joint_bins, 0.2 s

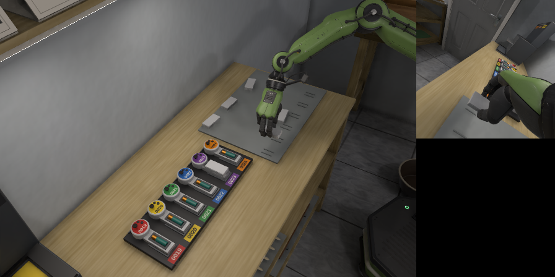R joints -41 126 72 41 108, 553 -466 101, 0 5 -100, 89 45 3, 28, tips 16 25 124, 24 67 125, 5 67 125, -10 41 58. Torso joints 499. Base. Camera 1152 192 918, -34 -63 -70, -85 52 -5

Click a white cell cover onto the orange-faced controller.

129 129 119 142 122 34 128 128 128 128 128 128 128 128 128 128 128 128 128 128 128 128
